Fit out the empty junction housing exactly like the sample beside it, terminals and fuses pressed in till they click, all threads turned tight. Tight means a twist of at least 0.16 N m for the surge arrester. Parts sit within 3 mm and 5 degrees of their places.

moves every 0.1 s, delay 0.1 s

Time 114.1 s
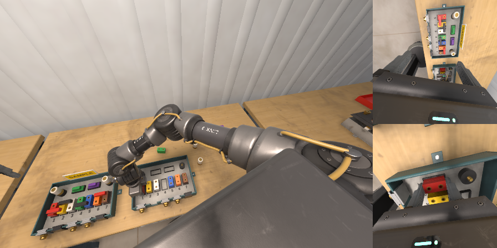C549 R443687297500600500476500597049e489587325 L374602268500600500506500600110e356516212 E472549

hold
hold
hold
hold
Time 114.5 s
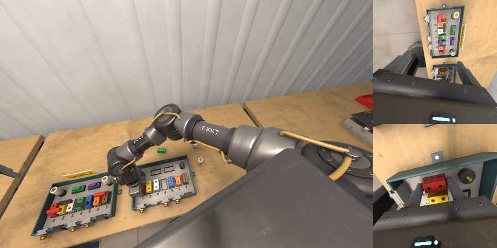C549 R443686297500600500476500597059e488587325 L374602268500600500506500600110e356516212 E472549

R501500500
R501495500
R501484501
R502477507500496500500
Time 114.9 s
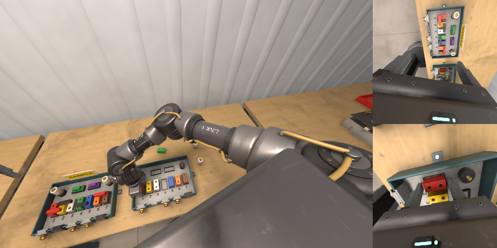C549 R443684297500600500476500597059e489585326 L374602268500600500506500600110e356516212 E472549

R505475516500489500500
R509481526500483500509
R510490530500480499500
R511498532500480499500e511486515
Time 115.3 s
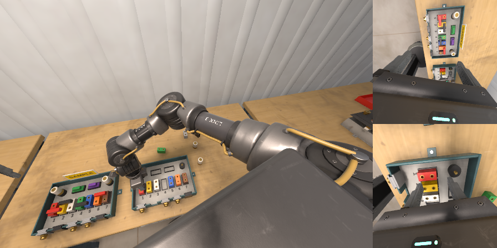C549 R446676306500600501457499590059e492578332 L374602268500600500506500600110e356516212 E472549

R510500531500480500500e511486514
R510499531500479500500
R510499530500479500500
R510500531500480500500
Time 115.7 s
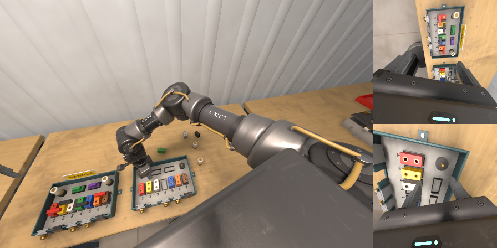C549 R450676318500600500434500575068e497573338 L374602268500600500506500600110e356517212 E472549

R510500532500480500500
R510500532500480500500
R510500531500480500500
R510500530500479500500
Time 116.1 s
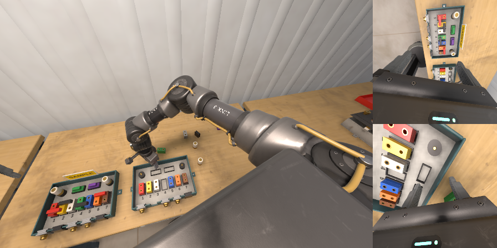C549 R453676330500600500416500554068e501570342 L374602268500600500506500600110e356517212 E472549

R510500531500479500500
R510499532500479500500
R510500531500480500500
R510500530500480500500e512499507
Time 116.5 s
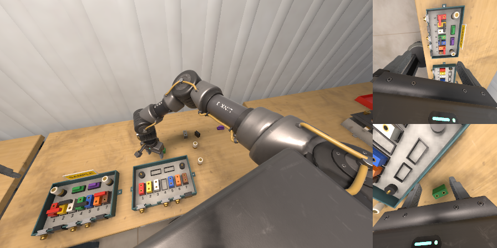C549 R457676343500600500404500528068e505567345 L374602268500600500506500600110e356517212 E472549

R510501530500480500500e511501506
R509503526500483500500e510506505
R506506519500487500500e507508502
R503507511500492500500
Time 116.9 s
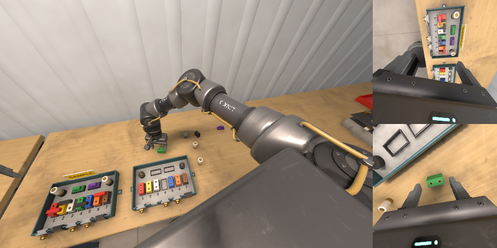C549 R460677353500600500400500505068e508569347 L374602268500600500506500600110e356516212 E472549

R501505505
R500502502
hold
hold
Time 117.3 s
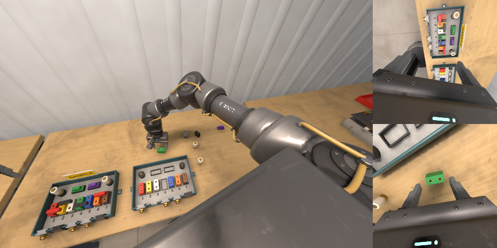C549 R461678354500600500400500502068e508570347 L374602268500600500506500600110e356516212 E472549

R501510500
R501519501
R500526500500501500500
R500524501e499525493
R500516500
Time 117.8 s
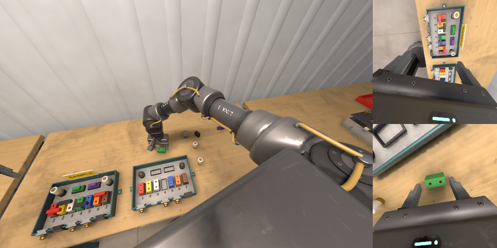C549 R461686355500600500400500503068e507578344 L374602268500600500506500600110e356516212 E472549

R501507500
hold
R501500499500500500460
R500499500500500500460
